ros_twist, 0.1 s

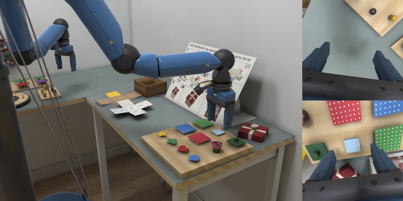R 447 -538 71, 0 0 -100, 27 96 0, 74. L 361 373 128, 0 0 -100, -25 97 0, 94. Base. Camera -368 -1041 533, 64 67 -37, 71 -70 -3

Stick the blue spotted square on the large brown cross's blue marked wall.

right_twist: {linear: {x: -0.020, y: 0.034, z: 0.029}, angular: {x: 0.00, y: 0.00, z: 0.00}}
right_gripper: {position: 0.074}
left_twist: {linear: {x: 0.000, y: 0.000, z: 0.000}, angular: {x: 0.00, y: 0.00, z: 0.00}}
left_gripper: {position: 0.094}
cmd_vel: {linear: {x: 0.000, y: 0.000}, angular: {z: 0.00}}
